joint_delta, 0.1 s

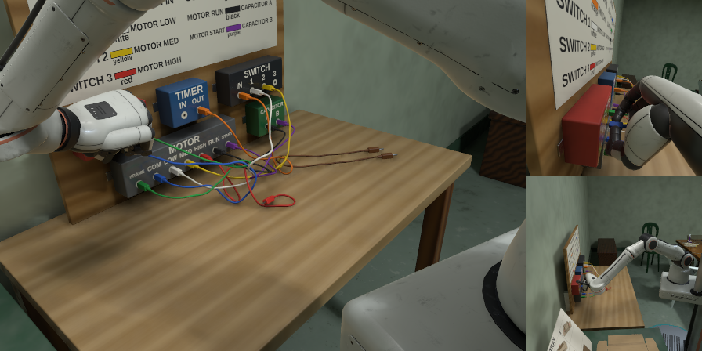R joints -43 57 72 -97 93 134, 736 282 155, 60 -20 -78, 16 -92 36, 0, tips 22 53 153, 26 80 156, 9 65 88, -15 61 79, -32 59 72. Torso joints 576. Base. Camera -73 385 497, 79 -38 -48, -45 -89 -4

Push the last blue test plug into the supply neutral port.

R502513474499502482500t505519491i504480489m500500500r500500499l501500500 B500500500
